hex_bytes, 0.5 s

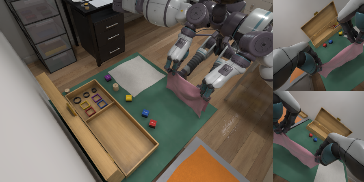R 191 529 552, -2 100 0, -71 -1 -71, 0, tips 22 45 154, 31 62 155, 6 59 154. L 312 528 406, 1 100 -2, 82 1 57, 0, tips 21 -46 154, 30 -63 155, 6 -60 154. Base. Camera 675, 2 78 62, 100 -2 0

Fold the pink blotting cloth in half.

7FD8307838008017E4FFF8008008008008008008008008007F77CE78D8008017E5FEF800800800800800800800800800800800800
